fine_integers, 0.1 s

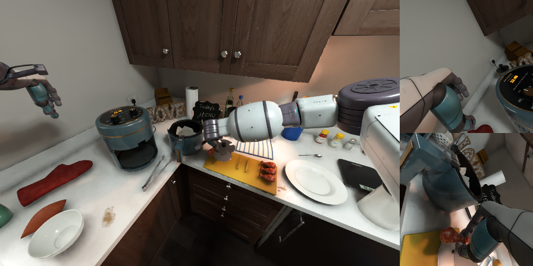R 746 -92 1015, 17 -43 -88, 93 36 0, 12, tips 22 31 154, 24 73 155, 9 55 85. L 599 550 1330, 21 13 -97, -82 -51 -25, 49, tips 22 -23 153, 30 -93 154, 6 -93 154. Base. Head 0 36. Camera 139 0 1547, 81 0 -59, 0 -100 0
74569,-9157,101485,15418,22365,-3787,1234,2206,3105,15398,2416,7308,15534,879,5451,8475,59915,54992,132954,-25444,14192,-1814,4941,2151,-2317,15288,2968,-9306,15423,600,-9289,15449,0,0,0,7,6281

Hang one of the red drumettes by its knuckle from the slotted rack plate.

74568,-9160,101836,15422,22362,-3814,1343,2203,3011,15398,2423,7331,15520,875,5449,8461,59920,54955,133000,-25446,14172,-1826,4905,2167,-2305,15287,2964,-9313,15420,601,-9303,15496,0,6,1,-1,6282
